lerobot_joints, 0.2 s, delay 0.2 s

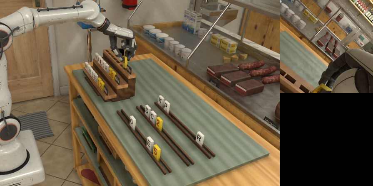R joints -22 0 94 -42 53 17, 654 167 203, 17 -10 -98, 98 2 17, 7, tips 21 51 176, 33 79 177, 9 79 177, -14 61 79, -31 59 72. Torso joints 345. Base. Camera 86 -1033 784, 42 75 -51, 89 -45 6
{"j1.pos": -21.9, "j2.pos": -0.3, "j3.pos": 94.4, "j4.pos": -42.0, "j5.pos": 53.0, "j6.pos": 17.5, "grip.pos": 5, "thumb_x.pos": 21.1, "thumb_y.pos": 51.1, "thumb_z.pos": 176.4, "index_x.pos": 33.2, "index_y.pos": 79.4, "index_z.pos": 177.0, "middle_x.pos": 9.1, "middle_y.pos": 79.3, "middle_z.pos": 177.2, "ring_x.pos": -14.3, "ring_y.pos": 60.8, "ring_z.pos": 79.2, "little_x.pos": -31.0, "little_y.pos": 59.2, "little_z.pos": 72.2, "t1.pos": 344.9, "forward.pos": 0.0, "left.pos": 0.0, "turn_left.pos": 0.0}

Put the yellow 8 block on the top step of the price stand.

{"j1.pos": -21.9, "j2.pos": 0.6, "j3.pos": 94.0, "j4.pos": -42.3, "j5.pos": 53.7, "j6.pos": 17.4, "grip.pos": 0, "thumb_x.pos": 22.3, "thumb_y.pos": 68.2, "thumb_z.pos": 171.1, "index_x.pos": 31.5, "index_y.pos": 72.0, "index_z.pos": 174.8, "middle_x.pos": 8.6, "middle_y.pos": 72.2, "middle_z.pos": 174.1, "ring_x.pos": -14.8, "ring_y.pos": 60.8, "ring_z.pos": 79.1, "little_x.pos": -30.4, "little_y.pos": 59.1, "little_z.pos": 72.3, "t1.pos": 344.9, "forward.pos": 0.0, "left.pos": 0.0, "turn_left.pos": 0.0}
